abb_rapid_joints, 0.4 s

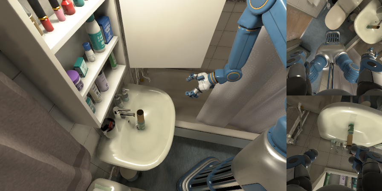R joints 111 37 4 133 -58 -56 -109, 48 -559 1110, 52 -53 -67, 60 79 -16, 70, tips 0 -47 116, 15 45 117, -15 45 117. L joints -68 19 -23 77 -7 100 135, 307 -46 1602, 0 0 -100, 0 -100 0, 115, tips 0 72 116, 15 -71 117, -15 -71 117. Torso joints 473. Camera 513 -250 1731, -28 -52 -81, -85 53 -5
T_ROB_R: MoveAbsJ [110.8,36.6,3.6,133.0,-57.9,-55.9,-109.3], vmax, fine, tool0;
T_ROB_R: g_MoveTo 69.6;
T_ROB_R: Set_thumb [0.0,-47.0,115.6];
T_ROB_R: Set_index [14.9,45.1,117.2];
T_ROB_R: Set_middle [-15.0,45.4,117.3];
T_ROB_L: MoveAbsJ [-68.1,18.9,-22.7,77.4,-6.8,99.5,135.3], vmax, fine, tool0;
T_ROB_L: g_MoveTo 114.6;
T_ROB_L: Set_thumb [0.0,72.0,115.6];
T_ROB_L: Set_index [15.2,-70.7,117.3];
T_ROB_L: Set_middle [-15.2,-70.7,117.3];
Set_torso [472.7];

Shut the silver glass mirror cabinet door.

T_ROB_R: MoveAbsJ [112.1,36.6,-8.3,122.5,-82.1,-64.9,-103.3], vmax, fine, tool0;
T_ROB_R: Set_thumb [0.0,-47.2,115.6];
T_ROB_R: Set_index [14.9,44.7,117.4];
T_ROB_R: Set_middle [-15.0,45.7,117.3];
T_ROB_L: MoveAbsJ [-68.1,18.9,-22.8,77.2,-6.8,99.7,135.2], vmax, fine, tool0;
Set_torso [471.8];
